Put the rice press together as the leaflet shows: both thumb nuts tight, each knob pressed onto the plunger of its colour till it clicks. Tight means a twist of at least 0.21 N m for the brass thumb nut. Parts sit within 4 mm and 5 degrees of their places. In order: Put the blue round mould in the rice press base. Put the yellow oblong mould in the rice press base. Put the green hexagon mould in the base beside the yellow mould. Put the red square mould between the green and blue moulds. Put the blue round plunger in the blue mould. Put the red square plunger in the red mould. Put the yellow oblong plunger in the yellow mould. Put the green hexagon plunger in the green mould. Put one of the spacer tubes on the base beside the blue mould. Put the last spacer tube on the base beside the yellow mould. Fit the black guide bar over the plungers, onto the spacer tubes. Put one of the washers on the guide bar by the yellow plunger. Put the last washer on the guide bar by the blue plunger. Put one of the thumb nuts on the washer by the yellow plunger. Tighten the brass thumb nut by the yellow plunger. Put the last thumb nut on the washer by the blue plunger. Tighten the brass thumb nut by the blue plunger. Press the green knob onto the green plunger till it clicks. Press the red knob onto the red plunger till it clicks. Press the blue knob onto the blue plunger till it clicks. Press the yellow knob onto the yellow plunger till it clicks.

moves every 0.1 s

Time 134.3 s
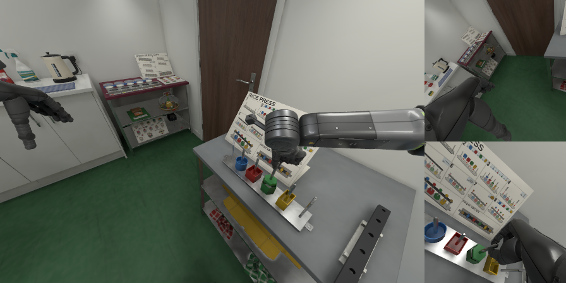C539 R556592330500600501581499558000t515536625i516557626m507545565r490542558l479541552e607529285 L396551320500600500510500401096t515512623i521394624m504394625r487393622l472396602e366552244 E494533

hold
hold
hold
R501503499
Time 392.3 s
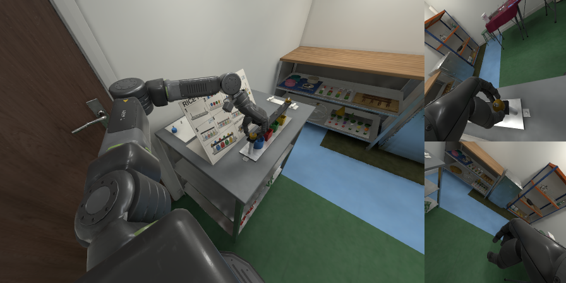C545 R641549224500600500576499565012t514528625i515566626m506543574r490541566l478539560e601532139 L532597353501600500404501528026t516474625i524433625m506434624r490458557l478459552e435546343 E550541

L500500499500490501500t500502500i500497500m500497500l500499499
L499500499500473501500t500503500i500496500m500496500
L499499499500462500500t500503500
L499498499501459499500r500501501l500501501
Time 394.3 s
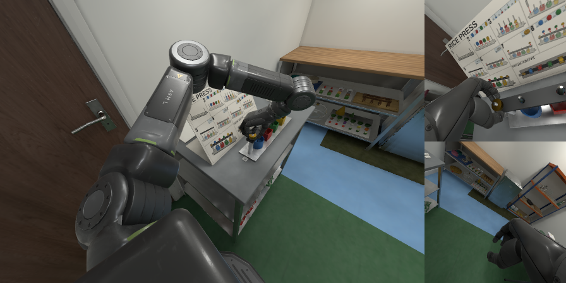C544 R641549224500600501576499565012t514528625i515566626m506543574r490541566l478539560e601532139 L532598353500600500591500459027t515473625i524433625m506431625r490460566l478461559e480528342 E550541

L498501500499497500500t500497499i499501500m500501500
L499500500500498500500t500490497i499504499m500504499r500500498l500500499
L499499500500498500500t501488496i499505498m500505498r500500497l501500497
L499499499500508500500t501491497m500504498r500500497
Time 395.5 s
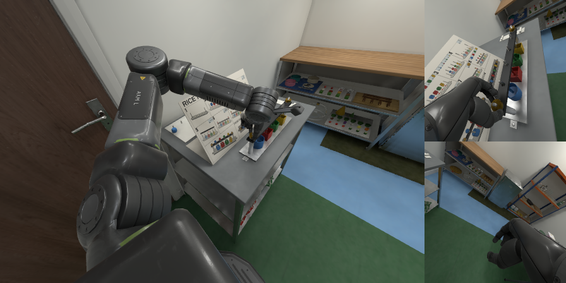C545 R641548224500600501576499565012t514528625i515566626m506543574r490541566l478539560e601532139 L532598353500600500481500402020t516471624i524436625m505434625r490459558l479459552e454529344 E550541

L499499501500551500500t500484495i499506498m500506497l500499499
L499499501500550499500t499489497i499503499m501504498r500499499l500499499
L499499501500547499500t499492498i500502500m500502499r500498499
L499499501500545499500t498493499i500502500
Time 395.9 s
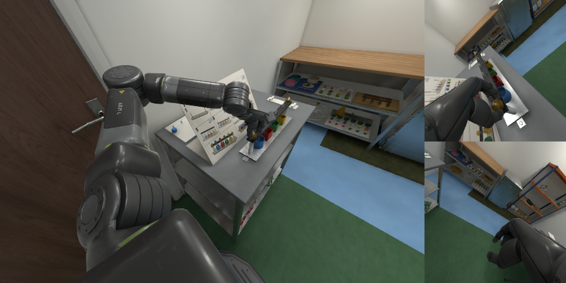C545 R641548224500600501576499565012t514528625i515566626m506543574r490541566l478539560e601532139 L532598352499600501422500438022t516471624i524435625m506434624r490458556l478458551e436538343 E550541

L500499502499542499500e483510495
L500499502499540499500t498494498i500502499
L500499502500540500500t498495499i500501500m501501500r500500501l500500501
L501499502500539500500t498496499i500499500r500501502l501501502e504512504
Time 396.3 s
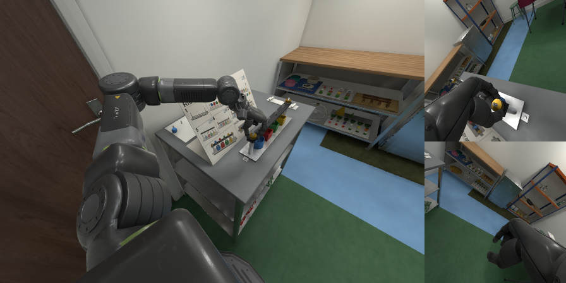C544 R641549224500600501576499565012t514528625i515566626m506543574r490541566l478539560e601532139 L532598353499600501400499492023t516472624i524435625m506433625r490457556l478458551e431541341 E550541

Re501503500 L501499501499537499500t498494499i499501500r500501502e510516506
L501499501498525499500
L501499501499511499500
Lt497495499
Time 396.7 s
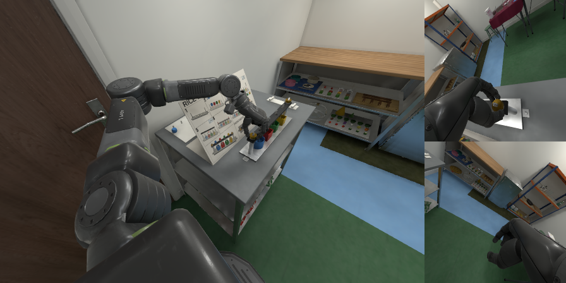C545 R641548224500600501576499565012t514528625i515566626m506543574r490541566l478539560e602532139 L532598353501600501402500522023t517472625i523435625m507434625r490458558l479459553e433545343 E550541

L501499500499500500500t496496499i500500499m499500500r500500501l500500501
Lt497497499r500500502
L501499501t497498499m500499500l500501502
Lt499498499l500500501
L501499500499501501500t500499500m501500500r500500499l500500499
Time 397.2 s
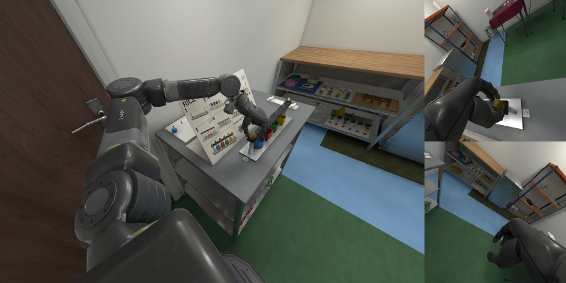C545 R641548224500600501576499565012t514528625i515566626m506543574r490541566l478539560e602532139 L532598353501600501402500522025t516473625i524434625m506433625r490458560l478460554e433545343 E550541

Lt501500500i500499500
L501499500499502500500t500501500i500498500m500499500
L500499500499494500500t499502500i500497501m500497500
L500500500500478500500t499502500i500497501m500496500
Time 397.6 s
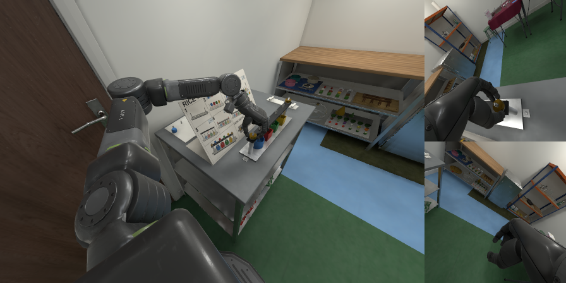C545 R641549224500600500576499565012t514528625i515566626m506543574r490541566l478539560e601532139 L532598353500600500402500520028t517475625i524432625m507432625r490458559l478459553e434545343 E550541

L499499499500465500500t499504499i500497500m500496500r500500502l500500502
L499499498500460500500t499503500i500497500m500498500r500501504l500500503
L500499498500460500500r500501505l500500503
L500499500500459500500t499500500r500501504
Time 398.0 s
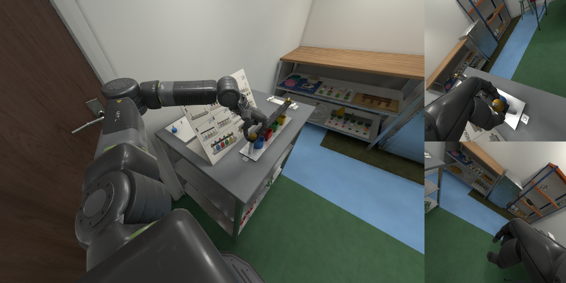C545 R641548224500600501576499565012t514528625i515566626m506543574r490541566l478539560e602532139 L532598353499600500403500475035t516479624i524429625m507428625r490459562l478460555e431545342 E550541

L500499500500456500500l500500502
L501499500500453500500r500500502
L501499500500448499500l501501503
L500499500500445500500e547487511
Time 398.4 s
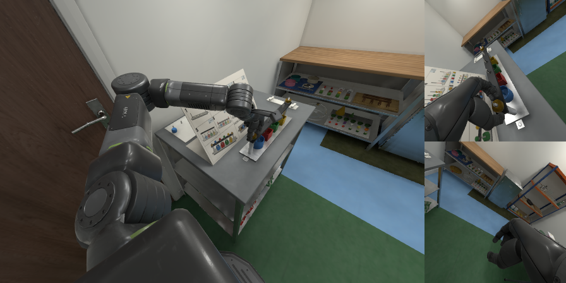C545 R641548224500600500576499565012t514528625i515566626m506543574r490541566l478539560e601532139 L532598353500600500445500416035t515478624i524428625m507428625r490460566l478460558e440543345 E550541

L500500500500443501500l500501501
L500499500500442501500l500501500e559486505
L500500499500442501500
Re500500500 L499499499500442501500e555482495
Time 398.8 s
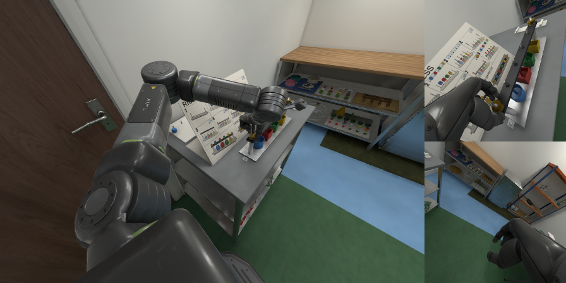C545 R641549224500600500576499565012t514528625i515566626m506543574r490541566l478539560e601532139 L532598353501600500525500403035t515478624i524428625m507428625r490460566l478461559e462538347 E550541

L499500499499443501500e551470488
Re499498499 L499498500500442501500e545470485
L499498500500455501500t500494500i500505500m500505500e531486490
L499498499500475501500t500490500m500510500
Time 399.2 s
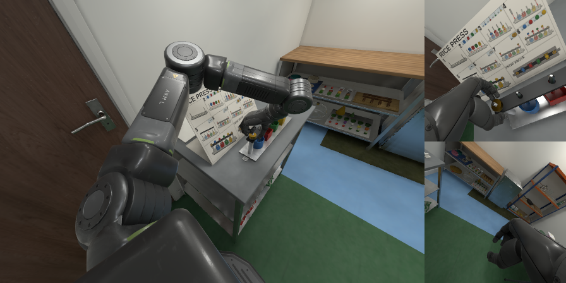C545 R641549224500600500576500565012t514528625i515566626m506543574r490541566l478539560e601532139 L532598353500600501582500442035t515478624i524429625m507429625r490460566l479461559e479528343 E550541

L497500500499491501500t500495500i500505500m500504500
L498500500499497500500i500505500m499498500
L499500500500498499500i500503500m499500500
L499499500500498500500t501484495i499506498m499509497r500500499l500499499
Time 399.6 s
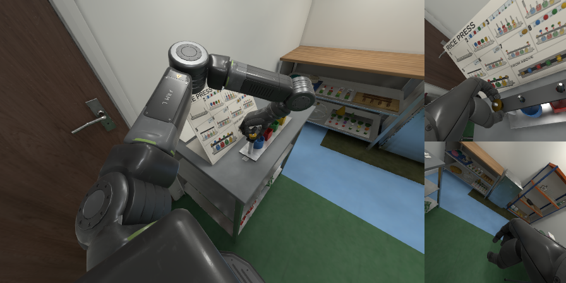C545 R640548224500600501576499565012t514528625i515566626m506543574r490541566l478539560e601532139 L532597353500600500590500455026t515473625i524434626m506432625r490460566l479461559e480529342 E550541

L499499500500510500500t502473491i498511496m500515495r500500497l501500497
L499500500500531500500t502475492m500512496l501499497e486493501
L499499500500547499500t503473490i498513496m500513495r500500497
L499499500500553500500t503470488i498515495m499514494r500500497l501500498
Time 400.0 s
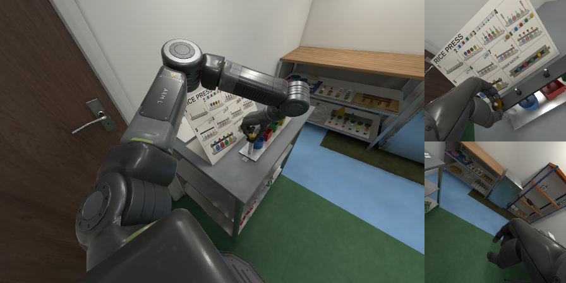C544 R641549224500600501576499565012t514528625i515566626m506543574r490541566l478539560e601532139 L532598353500600500567500426021t515471624i523435625m506435625r490460563l479460556e475527343 E550541

L499499501500554500500t503469487l500500498e459499504
L500499501500554500500i498516495m500514494r500500497l500500498
L500499501500554499500t503467486i498517494m500514494l500500498e446516504
L500499501500553499500t502464483i498519493m500516493r500499497l500499498
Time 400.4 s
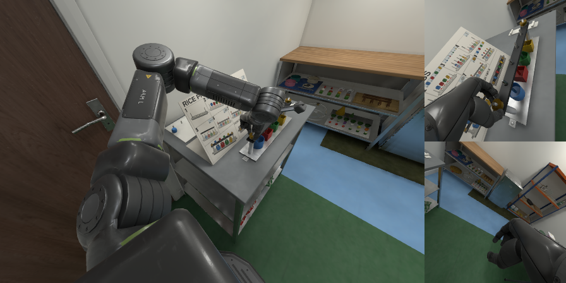C544 R641549224500600501576499565012t514528625i515566626m506543574r490541566l478539560e601532139 L532598353499600500496500400020t517470624i523434625m505436625r491460559l479460554e456529345 E550541

L500499501500553499500t501465484i498518493m500515493l500499498
L501499500500554500500t498467486i498518494m501512495
L501499500500551499500t496469486i498517494r499499498l500499499
L502498500500546499500t494470487l500499499e472514493
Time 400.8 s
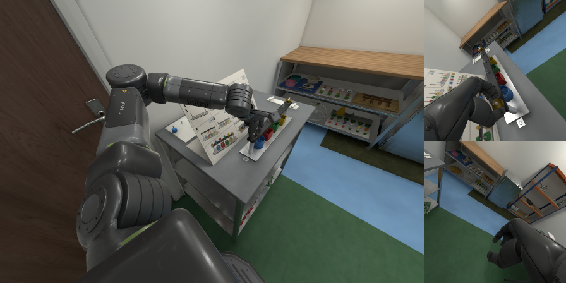C545 R641548224500600501576499565012t514528625i515566626m506543574r490541566l478539560e602532139 L532598353499600500429499430018t523469624i524435625m504438624r490459557l479459552e436539343 E550541

L502498499500541499500t491472488i498516495m502509496r499499499
L503498499500527499500t488473489i498515495m502507497r500498499
L503498498500512499500t487474489
Lt486475490i498514495m501505497
